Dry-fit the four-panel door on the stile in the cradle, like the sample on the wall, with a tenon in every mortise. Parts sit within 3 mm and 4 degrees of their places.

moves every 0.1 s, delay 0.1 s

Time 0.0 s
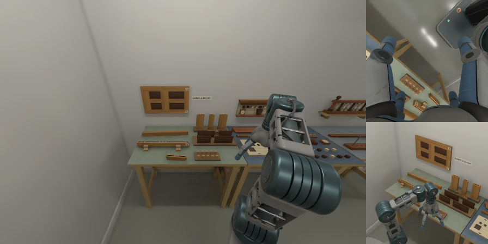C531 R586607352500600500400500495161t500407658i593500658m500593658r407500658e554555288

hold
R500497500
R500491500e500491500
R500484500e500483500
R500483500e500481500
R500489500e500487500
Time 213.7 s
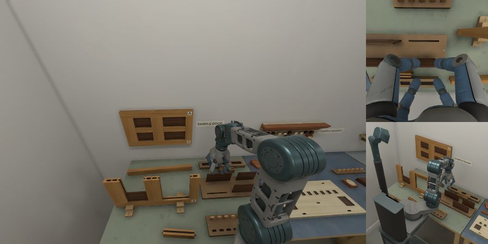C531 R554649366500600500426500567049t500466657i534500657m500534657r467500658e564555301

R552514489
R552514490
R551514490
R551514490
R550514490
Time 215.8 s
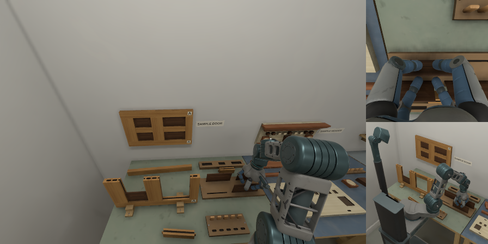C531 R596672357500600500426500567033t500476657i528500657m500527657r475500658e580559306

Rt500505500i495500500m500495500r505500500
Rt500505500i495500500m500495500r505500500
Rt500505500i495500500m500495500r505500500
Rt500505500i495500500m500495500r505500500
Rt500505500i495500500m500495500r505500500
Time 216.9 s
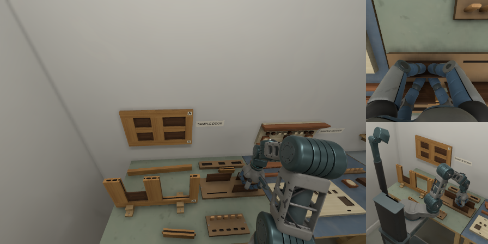C531 R596673357500600500426500567013t500485658i516500658m500517658r483500658e580559306

Rt500537469i451500449m500450449r551500448
R500499500i452500450
R500492500r551500448
R500482500e500497487
R499472500
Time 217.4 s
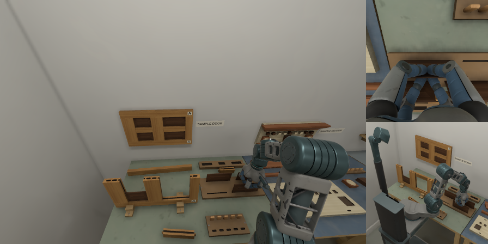C531 R596669357500600500426500567006t500488656i512500656m500513656r487500656e580558304

R496467499
R481464501
R466465501
R457467500
R455469500
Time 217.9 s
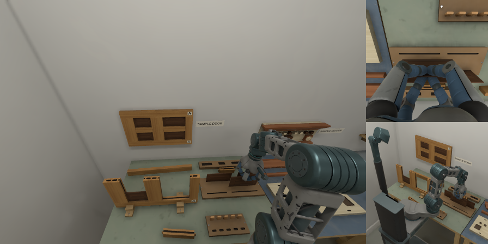C531 R584651357500600501426500567006t500488656i512500656m500513656r487500656e573554293

R454469501
R454469501
R454469501
R454469501
R453469501
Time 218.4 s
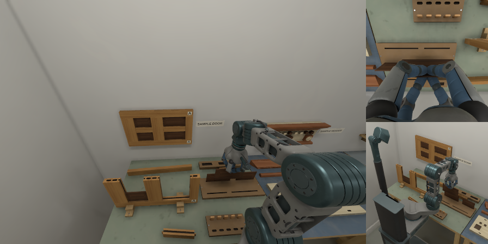C531 R559634358500600500426500567006t500488656i512500656m500513656r487500656e567554287

R453469501
R454470501
R454470500
R453471498
R453473495
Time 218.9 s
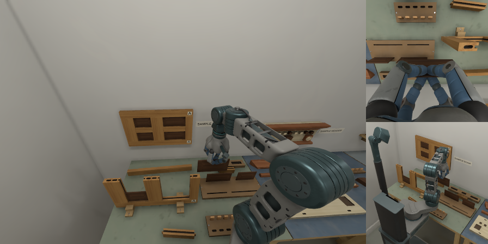C531 R531616357500600500426500567006t500488656i512500656m500513656r487500656e561554291

R452475492
R452477488e488499512
R452480484
R453481482
R452482480
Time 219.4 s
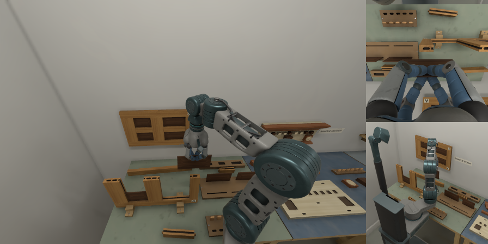C531 R506605350500600500426500567006t500488656i512500656m500513656r487500656e553554296

R453486479
R460498481
R469510486
R483518492
R495520497
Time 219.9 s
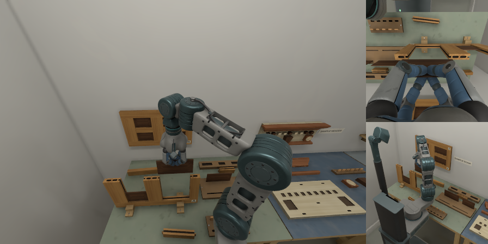C531 R489607342500600500426500567006t500488656i512500656m500513656r487500656e546554299

R501512500
R501503500
hold
hold
R502502502
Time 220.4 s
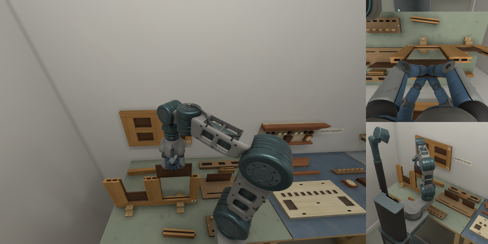C531 R489610342500600500426500567006t500488656i512500656m500513656r487500656e546554299

R502503503
R502504502
R501504501
R500503500
R500503500500500500500
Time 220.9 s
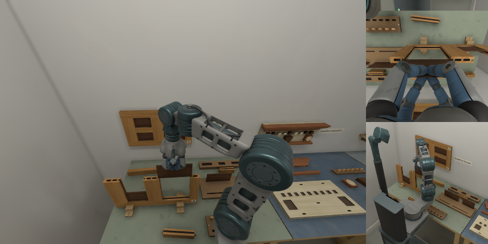C531 R490612343500600500426500567006t500488656i512500656m500513656r487500656e546554299

hold
hold
hold
R500510500
R500522500
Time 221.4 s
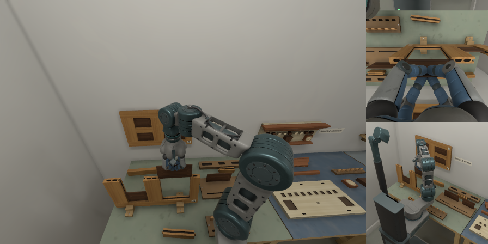C531 R490614343500600500426500567006t500488656i512500656m500513656r487500656e547554299

R499533500
R500540500
R500545499
R500546500
R500546500
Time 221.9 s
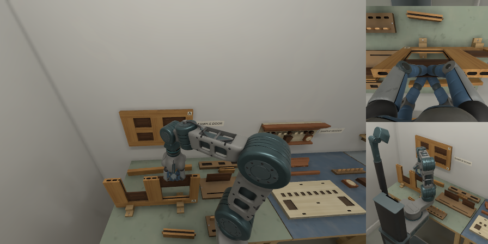C531 R490636343500600500426500567006t500488656i512500656m500513656r487500656e545554301

R501546500
R501543500
R500537500
R500527499
R500517500
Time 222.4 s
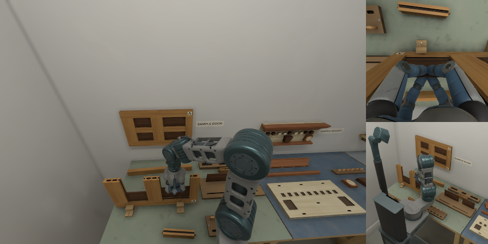C531 R490658343500600500426500567006t500488656i512500656m500513656r487500656e539554306

R501512500
R501510500
R500506500
hold
hold
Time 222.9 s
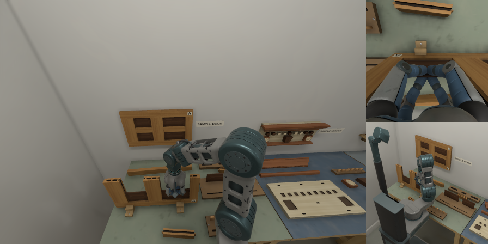C531 R490661343500600500426500567006t500488656i512500656m500513656r487500656e537555307

R500502500t500520487i471500479m500471479r530500478
R500500500t500500499i500500501m500499500r500500499
Rt500498500i502500500m500502500r498500500
Rt500496500i504500500m500504500r496500500
Rt500489501i511500500m500511500r490500500
R500498500t500474501i526500500m500525500r475500500
R500490500t500470501i532500500m500530500r469500500
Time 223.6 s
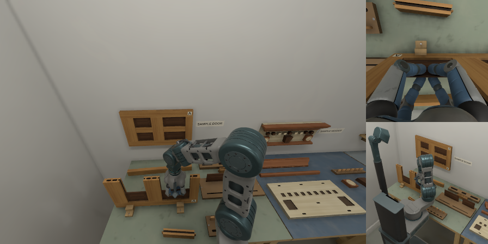C531 R490661343500600500426500567022t500480657i520500657m500521657r479500657e537555307

R500480500500501500500t500480500i522500500m500521500r479500500
R500466500500505500500t500492500i510500500m500509500r491500500
R500455500500509500500
R501448501500513500500
R502448504500516499500
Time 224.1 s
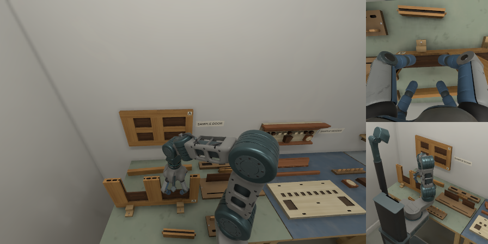C531 R490644343499600500432499574071t500455657i545500657m500545657r455500657e544554301

R506456513499518499500e506500499
R510468524499519500500
R517485537500519500500
R521499545500518499500
R524509547500517499500
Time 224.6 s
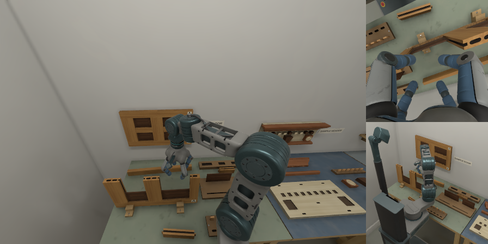C531 R496627355500600500460500592070t500455657i545500657m500544657r455500657e544554304

R528514546500517500500
R533517542501517500500
R537519537501517500500
R541521530501517500500
R545522524501517500500
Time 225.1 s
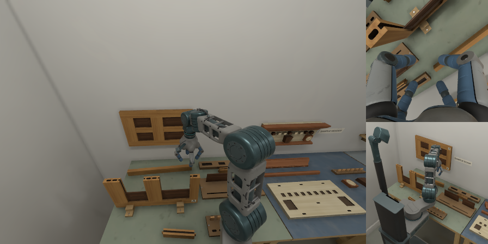C531 R513635377500600499491501600070t500455657i545500657m500544657r455500657e544556315

R548523518501516500500
R549523513501516500500
R549523511501516500500
R549523511500516499500
R549523512500516499500
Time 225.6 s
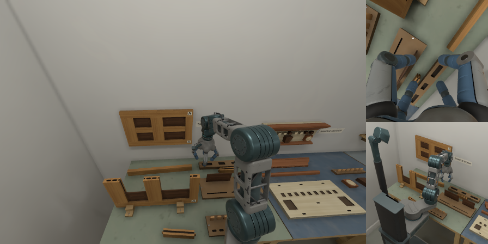C531 R538648385500600500521500598070t500455657i545500657m500544657r455500657e552558320

R549524512501515500500
R549523511501515500500
R549523511500516500500
R548523511500516499500
R546524511501515499500e523514516
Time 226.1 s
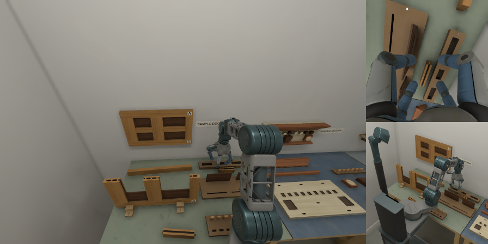C531 R565661392500600499549501587070t500455657i545500657m500544657r455500657e562563329

R537530508501515500500
R526535505501515500500
R512532503500510499500
R503524501
R500513500501501500500
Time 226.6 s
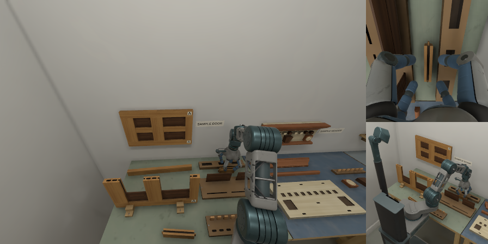C531 R579677395500600499567500574070t500455657i545500657m500544657r455500657e569571337

hold
hold
hold
R500505499500500502500t500505500i496500500m500496500r505500500
R501510499500500504500
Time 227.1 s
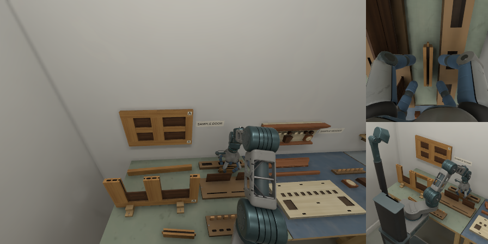C531 R579679395500600500568500574070t500455657i545500657m500544657r456500657e570571338

R501512500t500505500i496500500m500496500
R500512500t500505500i496500500m500496500r505500500
R499510500t500505500i496500500m500496500r504500500
R500507500t500505500i496500500m500496500r504500500
R500503500t500505500i496500500m500496500r504500500
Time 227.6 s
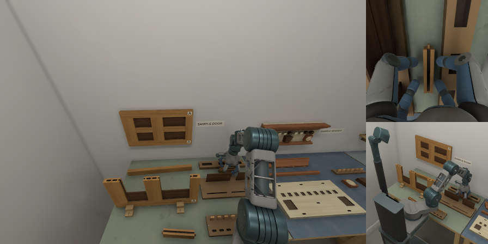C531 R580685394496600500568503574056t500464657i539500657m500538657r463500657e571574340

Rt500505500i496500500m500496500r504500500
Rt500505500i496500500m500496500r504500500
Rt500505500i496500500m500496500r504500500
Rt500505500i496500500m500496500r504500500
Rt500505500i496500500m500496500r504500500
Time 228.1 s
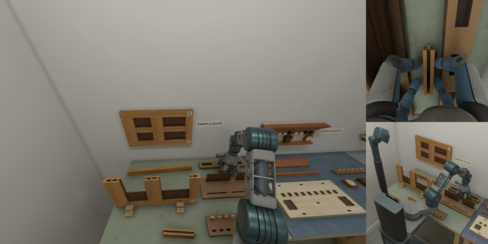C531 R579685395496600500568502574043t500471657i533500657m500533657r468500657e571574340

Rt500505500i496500500m500496500r504500500
Rt500505500i496500500m500501500r504500500
Rt500499500i501500500r504500500
Rt500507497i490500497m500490497r509500497
Rt500522487i467500482m500466482r531500482
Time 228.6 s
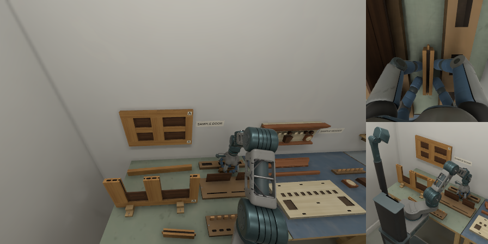C531 R579685394496600500568502574036t500476657i530500657m500530657r475500657e571574340

Rt500535477i450500463m500450464r546500463
Rt500537473i448500455m500449457r549500456
R500498500t500535475i448500456r547500458
R500491500r547500459
R499482500
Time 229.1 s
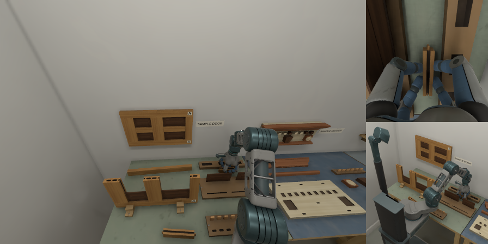C531 R579685394496600500568502574027t500480655i527500656m500526656r479500655e571573340

R494472498r546500459
R486466494
R471468489
R459475484
R453478482
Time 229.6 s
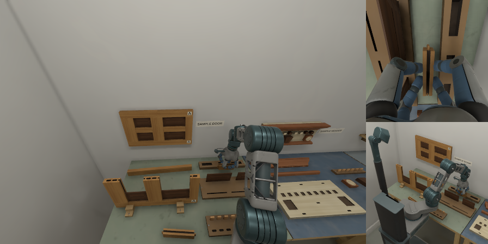C531 R570670391496600501568502574027t500480655i527500656m500526656r479500655e564564330

R453479482
R453479481499500499500
R452479482
R452478482
R454478482499500499500e486493480
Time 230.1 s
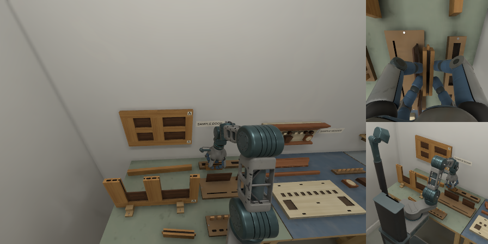C531 R545658381498600500568501574027t500480655i527500656m500526656r479500655e552557318

R454479482
R453479482
R452479482500499500500
R453478482
R453478482500500499500t500534477i449500455r546500460
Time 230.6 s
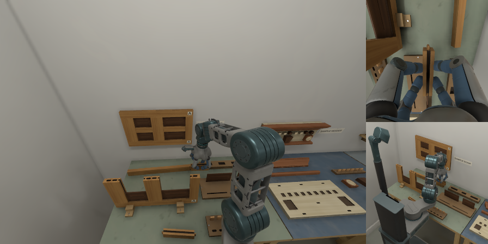C531 R520647372499600500567500574027t500480655i527500656m500526656r479500655e545555309

R453479482
R453479482
R453479482
R453479482
R453479482
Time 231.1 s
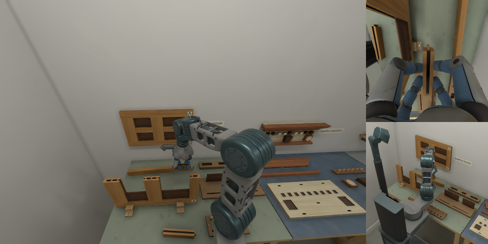C531 R494635362500600501568500574027t500480655i527500656m500526656r479500655e536554306

R453479482
R453479482
R453479482
R453479482
R453479482
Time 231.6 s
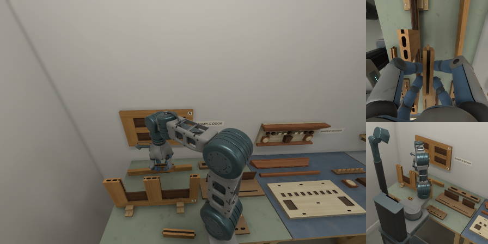C531 R469624352500600500568500574027t500480655i527500656m500526656r479500655e522555306

R453479482500499500500t500533477i449499455m501450456r546499460
R453479482
R455481482
R461493484
R470507488
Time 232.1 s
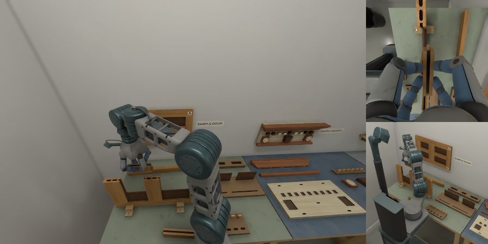C531 R444613342500600500567500574027t500480655i527500656m500526656r479500655e504557306

R484517494
R495519498
R501512500
Rt500533478i448499455m501450457r546499461
hold
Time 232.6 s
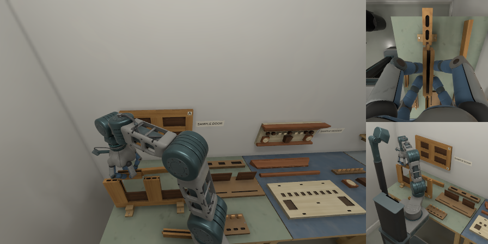C531 R438620340500600500567500574027t500480655i527500656m500526656r479500655e501557307

hold
Ri448499454m501450456r546499461
hold
R500502500
R501506500500499500500
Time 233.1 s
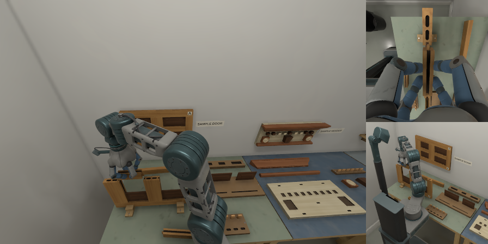C531 R438621340500600500567500574027t500480655i527500656m500526656r479500655e502557307

R501508500500498500500
R500506500
R499504500i448499454m501450456r546499461
R499502500i448499454m501450456r546499461
R499501500i448499454m501450456r546499461
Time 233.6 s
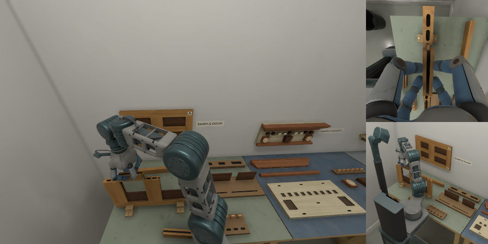C531 R437624340500600500566500575027t500480655i527500656m500526656r479500655e502557307

Ri448499454m501450456r546499461
R500501500i448499454m501450456r546499461
R500503500i448499454m501450456r546499461
R500504500i448499453m501450455r546499461
Ri448499453m501450455r546498461
Ri448499454m501450456r546498462
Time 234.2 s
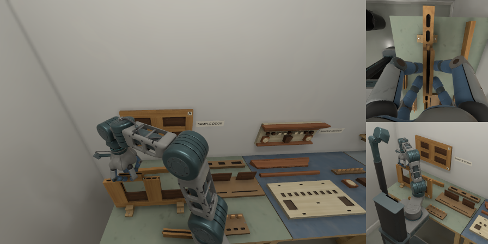C531 R437625340500600500566500575027t500480655i527500656m500526656r479500655e501557307

Ri448499454m501450456r546498462
Ri448499454m501450456r546498462
R501502500i448499453m501450455r546498461
R501506499i448499453m501450455r546498461
R501511499t500532479i448499453m501450456r546498462
R501515500i448499453m501450456r546498462
R501522500i448498453m501450456r546498462
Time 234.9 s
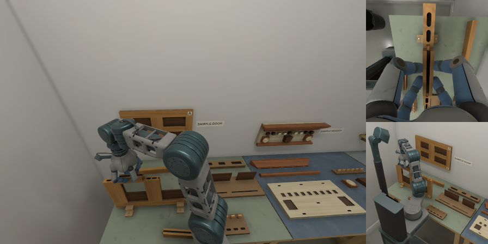C531 R438629340500600500566500575027t500480655i527500656m500526656r479500655e502558307

R500532500i448498453m501450456r546498462
R500538500i448498453m501450456r546498462
R500538500i448498453m501450456r545498462
R501531500i448498453m501450456r545498462
R501521500i448498453m501450456r545498462
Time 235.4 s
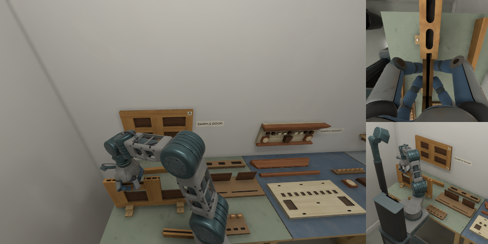C531 R438647340500600500566500575027t500480655i527500656m500526656r479500655e499559309

R501514500i448498453m501450456r545498462
R500511500i448498452m501450456r545498462
R500508500i448498453m501450456r545498462
Ri448498453m501450456r545498462
Ri449498453m501450456r545498462
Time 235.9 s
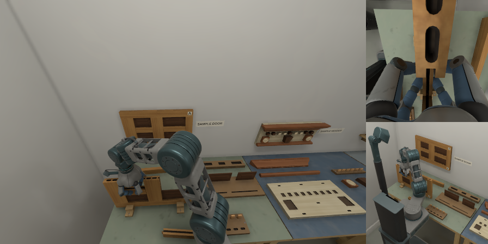C531 R437653340499600500566500575027t500480655i526500656m500526656r479500655e497560310

R500503500i449498453m501450456r545498462
Ri449498453m501450455r545498462
R500502500t500517491i469499481m501470482r526499484
R500501500t500501500i500500501m500500501r500500501
R500500500t500498500i502500500m500502500r498500500
Rt500496500i504500500m500504500r496500500
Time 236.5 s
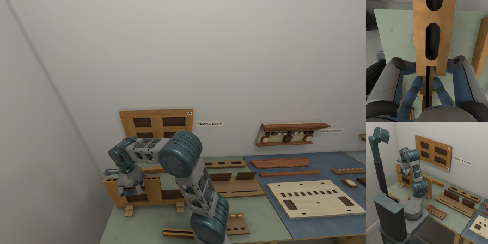C531 R438652340499600500566500575032t500478656i529500656m500528657r476500656e498560310

Rt500487501i510500500m500510500r489500500
Rt500477501i519500500m500520500r479500501
R500495500t500479501r479500501
R500486500t500489501i508500501m500508501r488500501
R500473500t500498501i500500501
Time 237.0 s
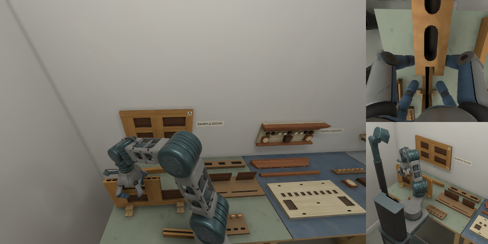C531 R438650340500600500566500575074t500454657i547500657m500547657r455500657e498559310

R500460500500501500500
R501452500
R500448499500501500500t500501500
R504453492500502499500
R513464480500503499500
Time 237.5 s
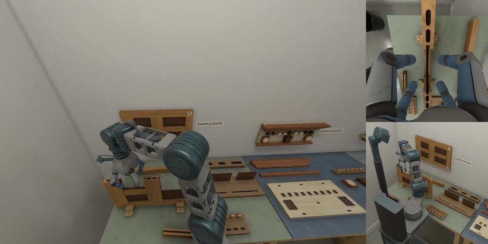C531 R438626339500600501567500574071t500455658i544500658m500545658r455500657e503557306

R520484469
R525507464499502500500
R528524466
R532531470499502499500e534498493
R535534476500502499500
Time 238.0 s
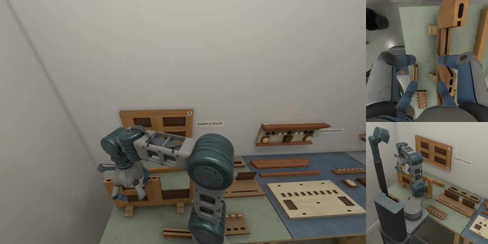C531 R452630322500600500570500571070t500456658i544500658m500545658r455500657e519554299

R536537483500502500500
R536538487
R536538489499501500500
R537537489499501500500
R537538489499502500500e521500507
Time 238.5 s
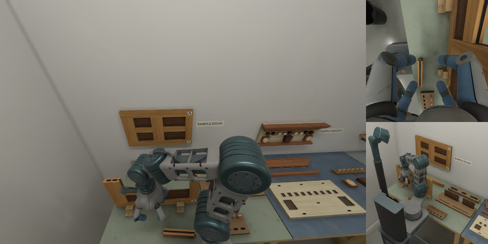C531 R471651314500600500572500570070t500456658i544500658m500545658r455500657e534555297

R536538489500502500500e518498512
R537538490e513498512
R536537489500501500500
R535536489499502500500
R527531491
